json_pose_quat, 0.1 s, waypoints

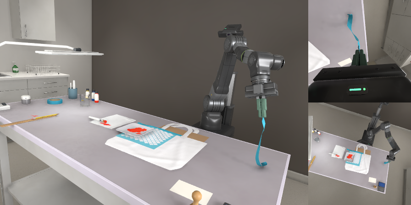R 561 377 243, 31 26 -92, 8 95 30, 1. Camera 1458 490 450, -79 -57 -23, -59 80 7
{"arm": {"position": [0.561, 0.377, 0.243], "rotation": [0.147, 0.064, 0.977, 0.144], "gripper": 0.001}}

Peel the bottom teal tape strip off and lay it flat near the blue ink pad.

{"arm": {"position": [0.574, 0.378, 0.237], "rotation": [0.138, 0.015, 0.980, 0.141], "gripper": 0.000}}
